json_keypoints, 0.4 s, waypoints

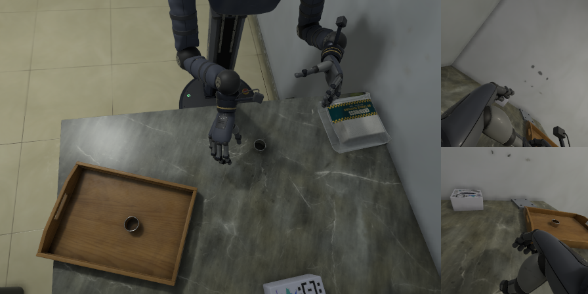R 601 -106 95, 36 32 -88, 79 -60 10, 69, tips 15 5 124, 21 88 125, 4 89 126, -13 89 122, -28 91 109. L 486 127 264, 42 -90 -9, -89 -39 -23, 96, tips 15 12 123, 21 -106 124, 4 -106 125, -13 -107 122, -28 -104 102. Camera 887 -264 899, -35 14 -93, 14 99 9
{"right": {"points": [558.6, -143.9, 200.1, 566.1, -79.1, 90.0, 636.4, -132.6, 99.2], "thumb": [15.0, 4.8, 124.4], "index": [21.4, 88.3, 125.3], "middle": [4.1, 89.1, 125.6], "ring": [-12.6, 89.1, 121.6], "little": [-27.6, 90.7, 108.6]}, "left": {"points": [435.3, 235.6, 274.9, 433.9, 104.6, 250.2, 537.3, 149.8, 277.3], "thumb": [15.0, 12.0, 123.1], "index": [21.1, -105.6, 124.2], "middle": [4.0, -106.2, 125.3], "ring": [-12.6, -106.9, 121.5], "little": [-28.2, -104.4, 102.2]}}

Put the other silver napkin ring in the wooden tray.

{"right": {"points": [519.6, -44.1, 180.3, 518.2, 19.7, 70.4, 591.4, -20.3, 78.2], "thumb": [15.1, 7.3, 124.4], "index": [21.4, 85.8, 125.3], "middle": [4.1, 86.6, 125.6], "ring": [-12.6, 87.2, 121.6], "little": [-27.5, 88.9, 108.3]}, "left": {"points": [435.3, 235.6, 275.2, 433.9, 104.7, 250.5, 537.3, 149.9, 277.6]}}
